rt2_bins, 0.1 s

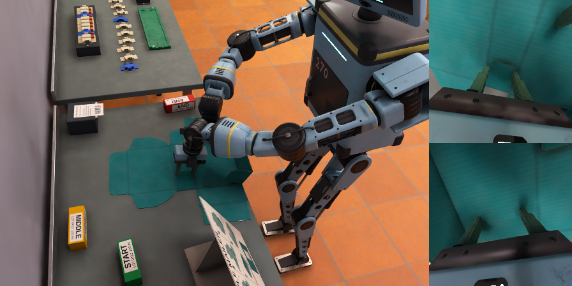R 478 -48 817, 1 14 -99, 100 -3 0, 80. L 595 61 830, 18 -1 -98, -98 5 -18, 48. Base. Camera 753 934 1876, -20 -68 -71, -97 23 6

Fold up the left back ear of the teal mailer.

0 128 128 128 128 128 128 69 127 128 129 128 128 128 143 128 128 128
